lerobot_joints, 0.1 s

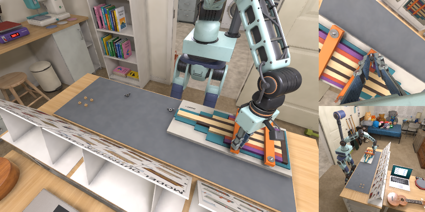R joints -15 55 23 81 -25 49 -4, 540 281 96, 0 0 -100, 76 -65 0, 15. Torso joints 428. Base. Camera 949 151 610, -64 -31 -71, -42 91 -1
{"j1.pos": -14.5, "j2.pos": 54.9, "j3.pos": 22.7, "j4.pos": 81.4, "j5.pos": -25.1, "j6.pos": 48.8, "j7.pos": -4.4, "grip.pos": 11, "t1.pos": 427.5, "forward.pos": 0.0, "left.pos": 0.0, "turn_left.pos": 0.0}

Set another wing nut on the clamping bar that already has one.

{"j1.pos": -17.0, "j2.pos": 54.2, "j3.pos": 18.7, "j4.pos": 81.2, "j5.pos": -20.7, "j6.pos": 48.1, "j7.pos": 9.6, "grip.pos": 0, "t1.pos": 427.6, "forward.pos": -0.1, "left.pos": 0.0, "turn_left.pos": 0.0}
